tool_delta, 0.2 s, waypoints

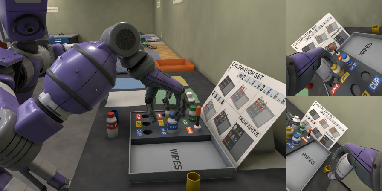R 49 247 495, 0 100 0, 98 0 21, 44, tips 15 17 124, 24 76 125, 6 76 125, -10 40 66. L 53 327 825, 0 100 0, -97 0 25, 45, tips 15 -17 125, 24 -76 126, 6 -77 125, -10 -40 66. Base. Camera 480, -1 36 93, 100 3 0

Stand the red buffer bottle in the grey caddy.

R500500499500500500499t500500500i500500500m500500500r500500500 L523552500499500504501t500500500r500500500 B500500500
